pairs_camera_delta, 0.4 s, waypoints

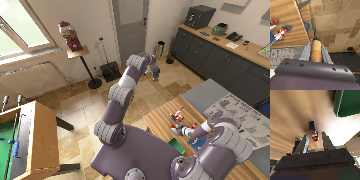R 376 359 885, -26 17 95, -87 39 -30, 46. L 196 -103 863, 35 51 79, -17 -79 59, 31. Base. Camera 958, 0 -60 -80

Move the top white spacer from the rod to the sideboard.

R: position x=+19 y=-32 z=-72 rotation rx=+2.5 ry=-0.7 rz=+0.7 | L: position x=+0 y=+0 z=-1 rotation rx=+0.1 ry=+0.0 rz=+0.0 grip=-10 | base forward=+0 left=+0 turn_left=+0.0
